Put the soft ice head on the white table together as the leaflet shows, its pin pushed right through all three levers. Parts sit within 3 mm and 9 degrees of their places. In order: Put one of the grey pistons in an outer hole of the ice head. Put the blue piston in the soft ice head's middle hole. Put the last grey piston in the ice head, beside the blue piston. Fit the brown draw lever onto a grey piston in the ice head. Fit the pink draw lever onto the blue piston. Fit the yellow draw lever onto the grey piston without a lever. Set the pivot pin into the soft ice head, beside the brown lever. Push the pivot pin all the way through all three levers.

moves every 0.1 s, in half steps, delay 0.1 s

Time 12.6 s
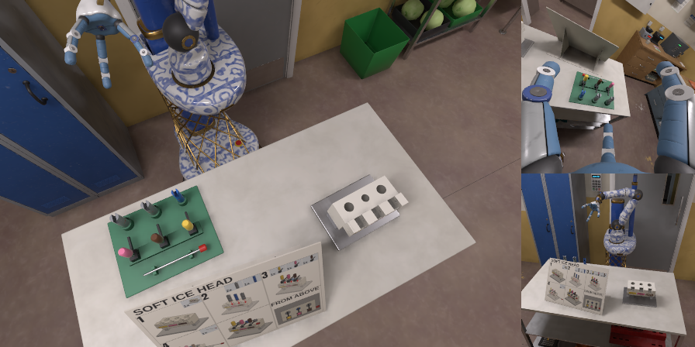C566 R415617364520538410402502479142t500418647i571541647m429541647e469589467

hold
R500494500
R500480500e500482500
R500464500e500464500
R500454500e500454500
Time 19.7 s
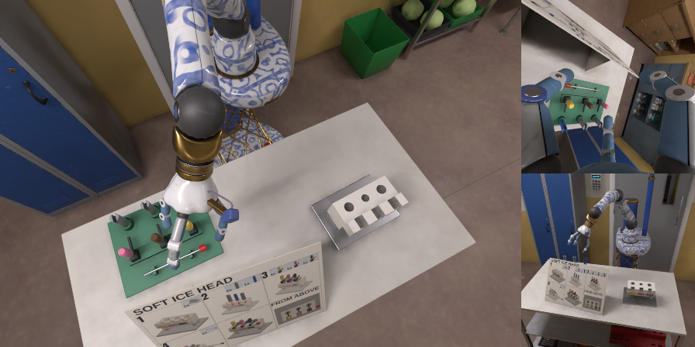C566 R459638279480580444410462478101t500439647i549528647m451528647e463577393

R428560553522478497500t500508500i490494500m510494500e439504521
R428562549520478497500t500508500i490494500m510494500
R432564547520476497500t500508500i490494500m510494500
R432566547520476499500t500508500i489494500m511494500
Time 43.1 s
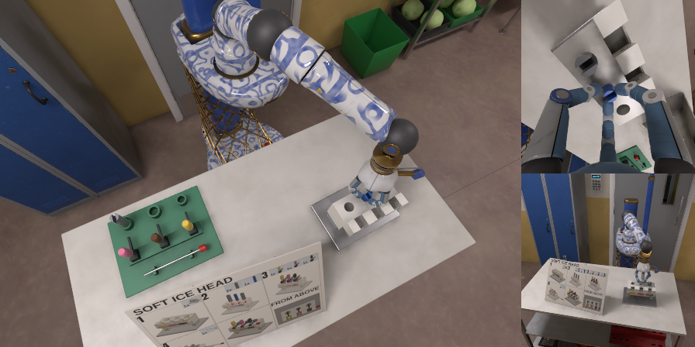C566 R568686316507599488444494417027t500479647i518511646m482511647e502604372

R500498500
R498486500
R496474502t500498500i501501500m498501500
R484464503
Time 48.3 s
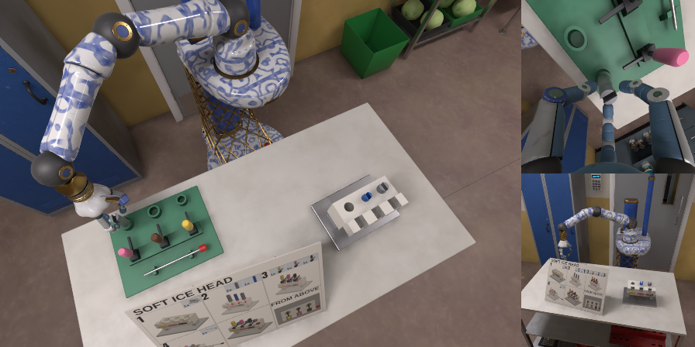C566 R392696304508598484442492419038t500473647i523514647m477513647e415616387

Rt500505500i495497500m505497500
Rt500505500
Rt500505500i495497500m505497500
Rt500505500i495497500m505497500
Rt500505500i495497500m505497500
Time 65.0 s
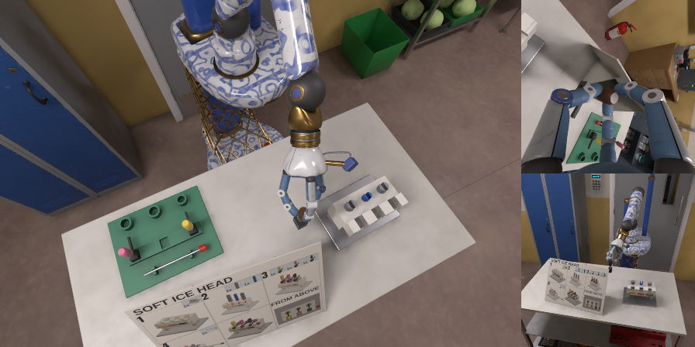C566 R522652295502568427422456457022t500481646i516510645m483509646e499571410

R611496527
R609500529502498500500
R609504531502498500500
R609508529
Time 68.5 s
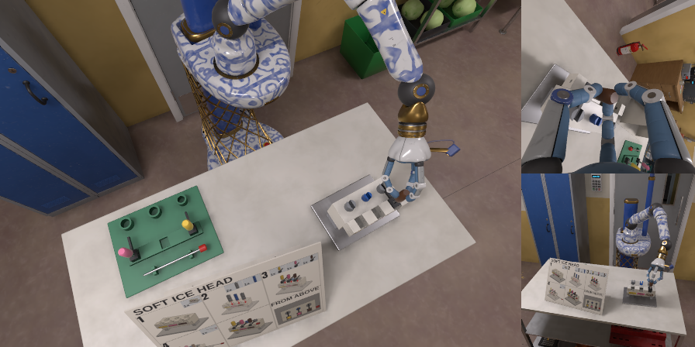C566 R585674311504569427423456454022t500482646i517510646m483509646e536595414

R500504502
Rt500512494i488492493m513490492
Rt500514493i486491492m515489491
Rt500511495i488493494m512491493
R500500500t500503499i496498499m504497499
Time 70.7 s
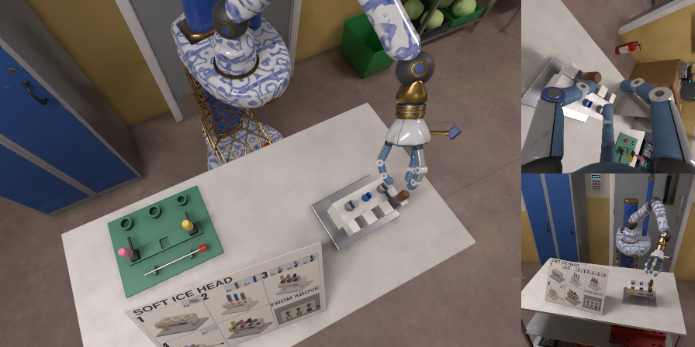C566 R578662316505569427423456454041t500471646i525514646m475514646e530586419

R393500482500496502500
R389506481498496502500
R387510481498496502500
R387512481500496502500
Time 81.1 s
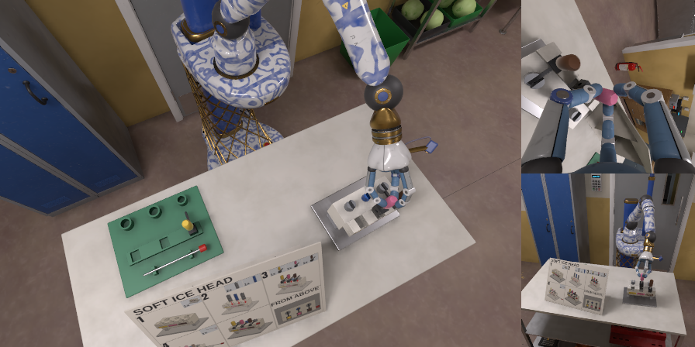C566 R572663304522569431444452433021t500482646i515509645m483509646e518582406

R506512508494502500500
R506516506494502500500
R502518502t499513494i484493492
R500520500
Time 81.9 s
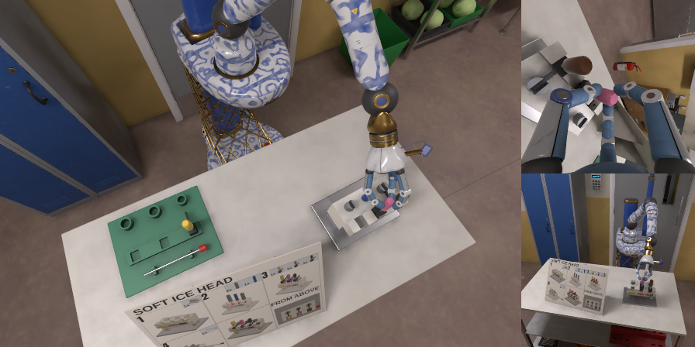C566 R573670304521567429443449435021t500482646i515509645m483509646e525586410

R500518500
hold
hold
Rt499510495i488494494m514490492
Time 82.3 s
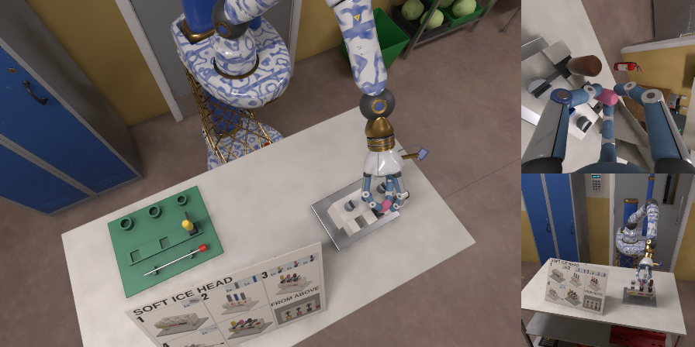C566 R573674304521567429443449435021t500482646i515509646m484510646e528588410

R498500500t500503499i496498499m505497498
Rt500499500i501500500m499500500
Rt500499500i501501500m499501500
R500500500t500498500i501501500m499501500
Rt500498500i501501500m498501500
Rt500494500i505503500m495502500
Rt500493500i507504500m494503500
hold
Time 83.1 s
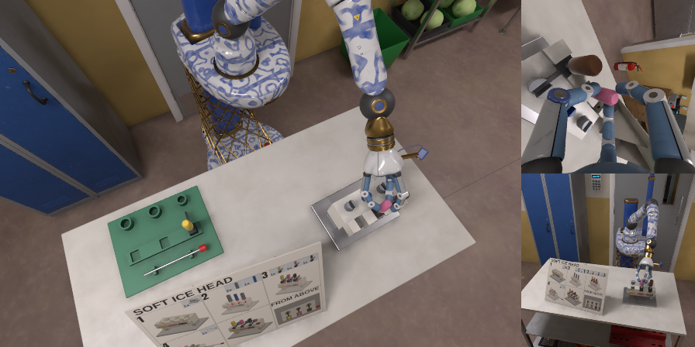C566 R573674304521567429443449435029t500477646i519511646m480512647e528588410

Rt500497500
R498492502
R496482506m499500500
R495466514
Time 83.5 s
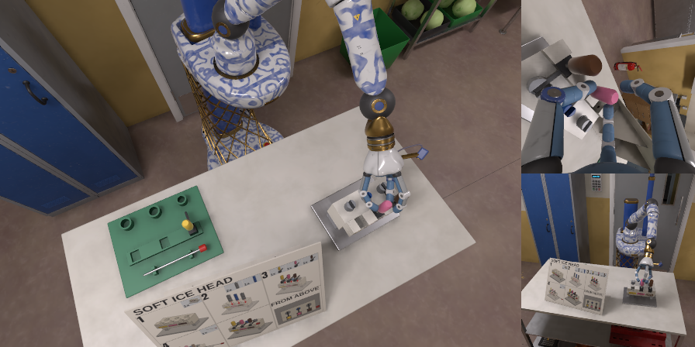C566 R573673305521567429443449435041t500472646i525515646m476514647e527588410

R493450520
R483452521
R469464517
R446480510
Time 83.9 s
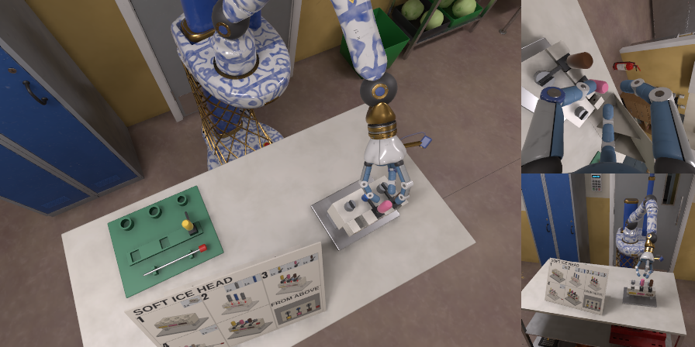C566 R571665308521567429443449435041t500472646i525515646m475514647e522582414

R422492505500502500500
R404502504500504500500
R394508502500504500500
R392512501500504500500
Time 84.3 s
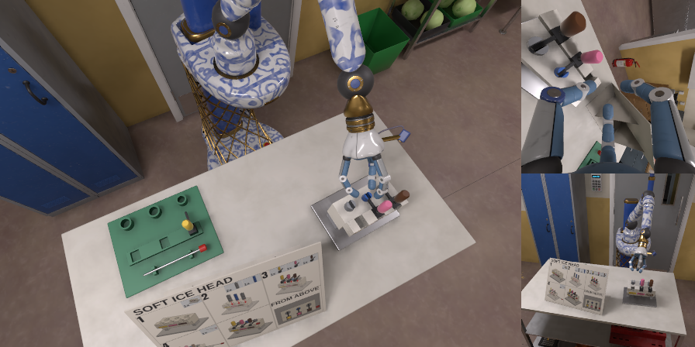C566 R555663310520567428442449436041t500472646i525515646m475514647e515576418

R390514499500504500500
R390516499500504500500e486492503
R390516497500504500500e490496496
R392518499500504500500e488496489
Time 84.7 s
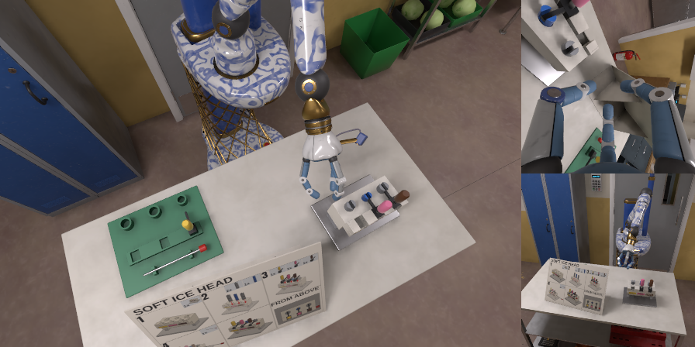C566 R532665310519566427441449438041t500472646i525515646m475514647e511573419

R392520497498504500500e483498481
R390520497498504500500e483500473
R392520495e483504467
R392522495500504500500e484506463
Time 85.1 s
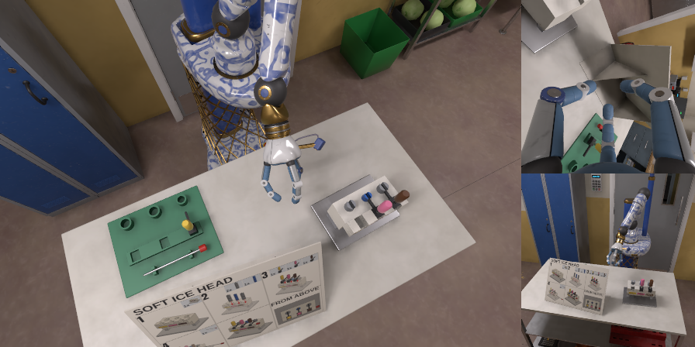C566 R509669310518565426439448440041t500472646i525515646m475514647e507573415

R392524495e484512457
R392524495500504500500e484514449
R394524494500504500500e484518445
R394524492500504500500e481524439
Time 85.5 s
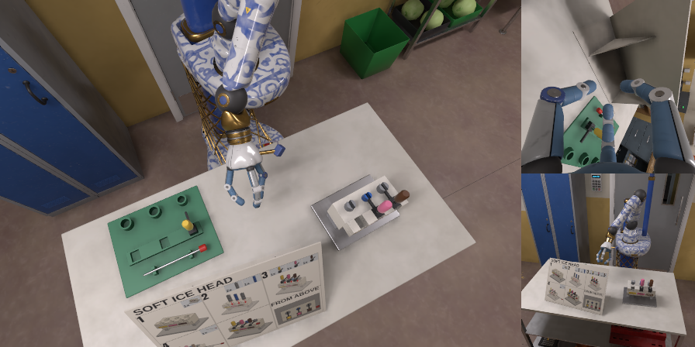C566 R486674309516564425437448442041t500472646i525515646m475514647e504575406

R394526490500504500500e477530435
R393528488e471536429
R393530488500504500500e465540429
R399530488e461542434
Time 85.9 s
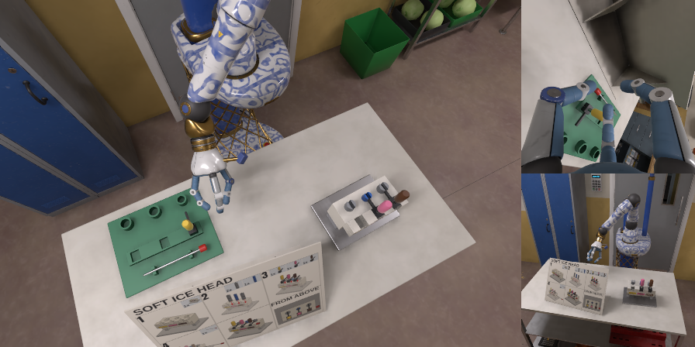C566 R463679307515564425436448444041t500472646i525515646m475514647e499581392

R409528486498504500500
R427524487
R452516490
R474508495
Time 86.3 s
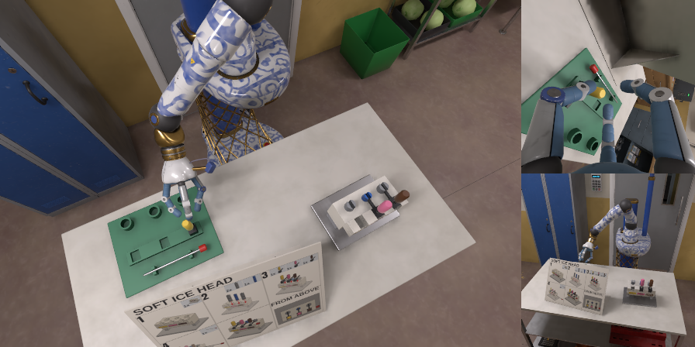C566 R444685304513563424434448446041t500472646i525515646m475514647e490590379

hold
hold
hold
hold
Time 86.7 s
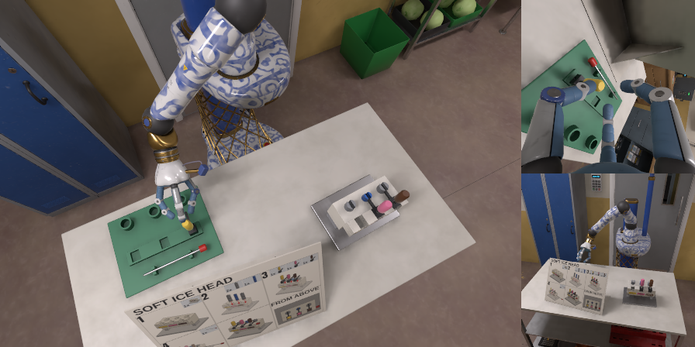C566 R441686304513563424434448446041t500472646i525515646m475514647e488591377

R500506498
R502516496500502500500
R504528492
R504534490500502502500e511528478
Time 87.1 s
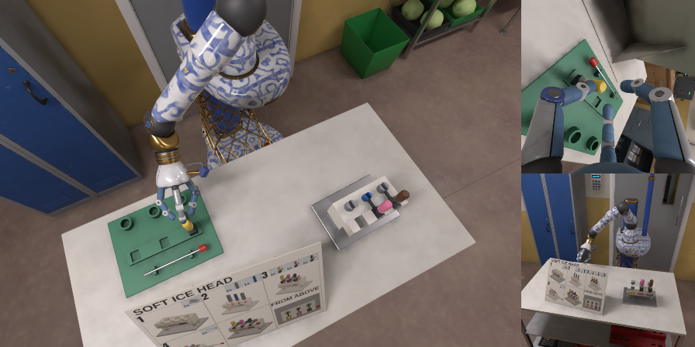C566 R441689303512563423434448447041t500472646i525515646m475514647e488592376

R503532488
R503528488
R502522490
R502516492
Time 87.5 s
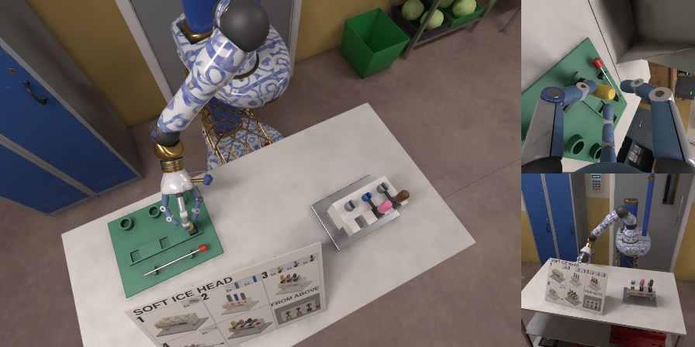C566 R442695300511563423434447447041t500472646i525515646m475514647e489598372

R502508494
hold
hold
Rt500502500i498499500m503499500
Rt500504500i496498500m504498500
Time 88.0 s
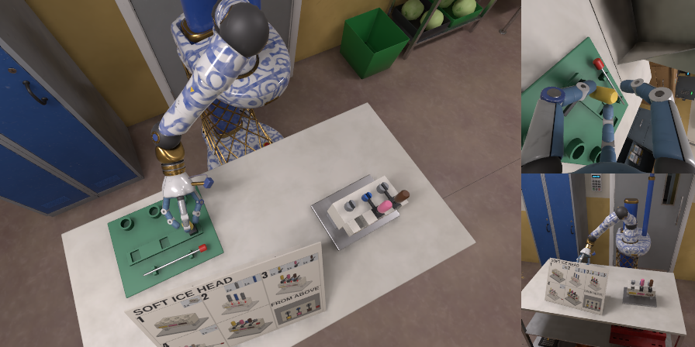C566 R442697299511563423434447447041t500472646i525515646m475514647e489600370

Rm504497500
Rt500504500i496498500m504497500
Rt500504500i496497500m504497500
Rt500504500m505498500
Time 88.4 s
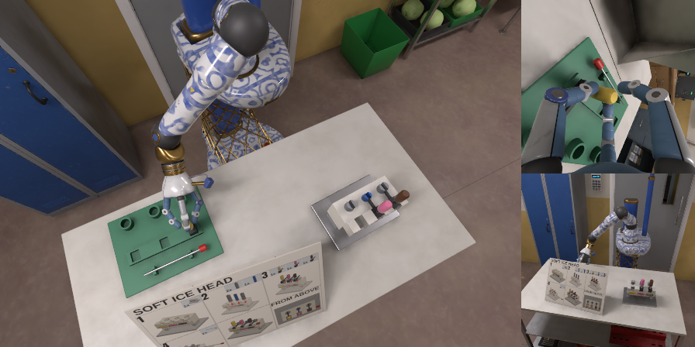C566 R442697299511563423434447447031t500476646i521512646m480511647e489600370

Rt500504500i496497500m505498500
Rt500504500i496498500m505497500
Rt500501500i499500500m502499499
Rt500505497i492496496m508495495
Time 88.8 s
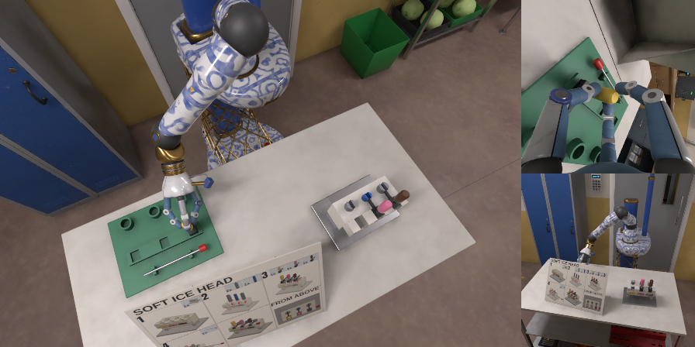C566 R442697299511563423434447447025t500480647i518510647m483510648e489600370

Rt500511495i485492492m515491491
Rt500515493i481489489m519489488
Ri483490490m519489489
hold
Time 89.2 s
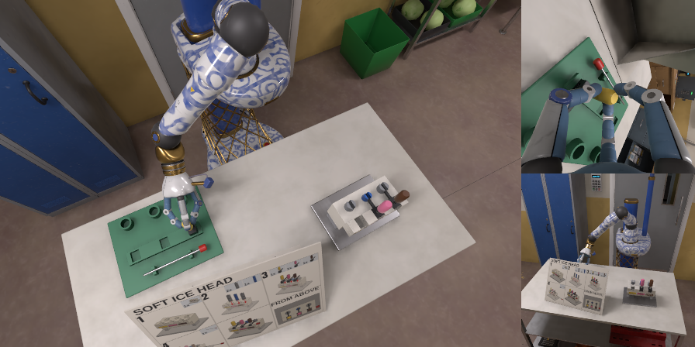C566 R442697300511563423434447447021t500481646i516509646m484509646e489600370

Ri484491491
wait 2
R500488500
R502474500
R518460501
R538454500
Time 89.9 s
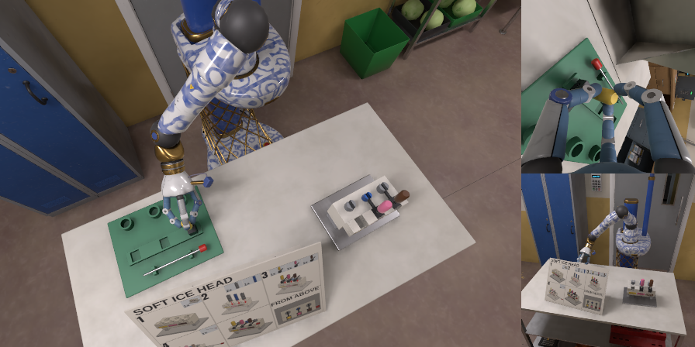C566 R442694299511563423434447447021t500481646i516509646m484509646e489598372

R564450499e540456550
R584452500e549454560
R598454500502498500500e545454566
R600456500e537456567
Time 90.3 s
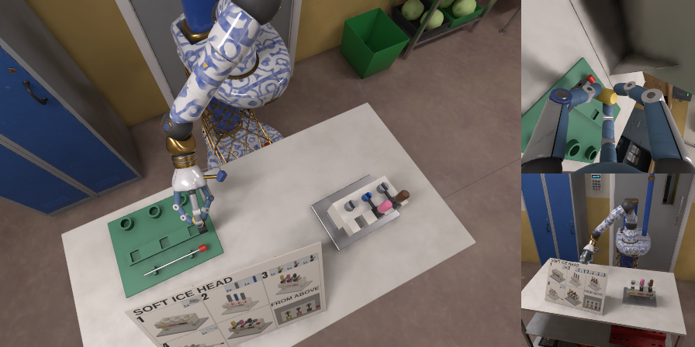C566 R455684299511564424434447447021t500481646i516509645m484509646e496588382

R602458500502498500500e533460567
R604460500m518489490
R604462498502498500500
R604464498
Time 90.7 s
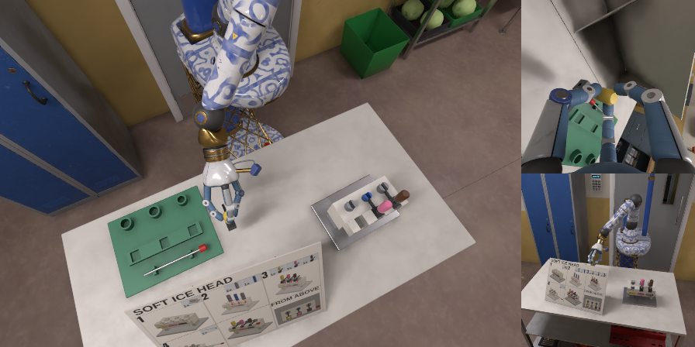C566 R476676299512565425434448445021t500481646i516509645m484509646e503580396

R604468500502498500500
R606468500e512486540
R606470498500498500500
R608472497500496500500
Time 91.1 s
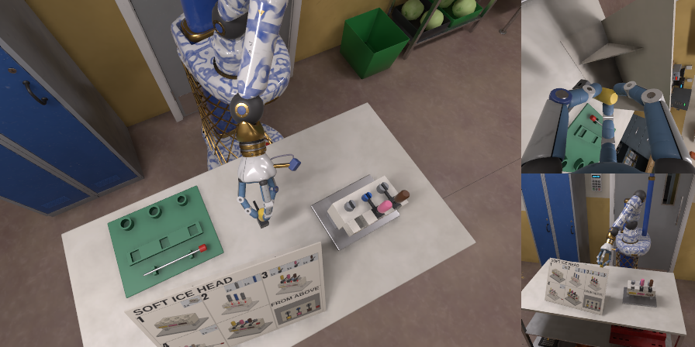C566 R499669299513566426435449443021t500481646i516509645m484509646e505575406

R606476498502498500500
R606478498502498500500i484492491m517488490
R606480496
R608482495502498498500e471502469
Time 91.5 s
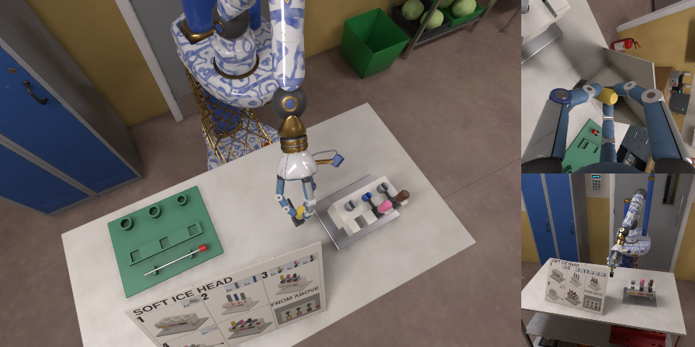C566 R522664299513567427436450441021t500481646i516509645m484509646e503573409

R610488497e491512468
R608494499502496498500
R606500500
R592504500
